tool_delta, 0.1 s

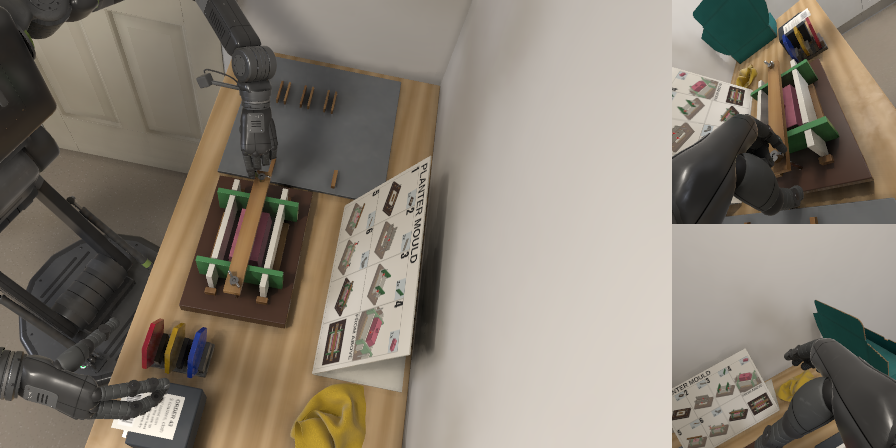R -202 767 202, 65 48 59, 68 -3 -73, 96, tips 15 -12 123, 21 106 124, 4 106 125, -13 107 122, -28 104 102. L -90 1015 712, 0 100 0, -11 0 99, 30, tips 15 -16 125, 15 -77 126, 6 -43 74, -10 -41 66, -22 -39 59. Base. Camera 1151, 9 87 48, 100 -10 0

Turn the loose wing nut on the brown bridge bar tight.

R500500500500500500500 L499499492500500499497t500499500i500505499m500500500r500500500l500501499 B500500500
